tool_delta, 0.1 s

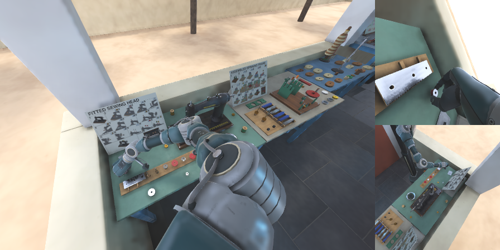R -366 770 283, -25 95 21, -65 0 -76, 7, tips 15 30 124, 16 62 125, 7 44 70, -9 41 62, -22 40 55. Base. Head -57 50. Camera 796, 0 77 64, 100 0 0

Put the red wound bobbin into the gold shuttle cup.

R483484478501497509493t500505499i500496499m500500499r499501498l500500499 B500500500
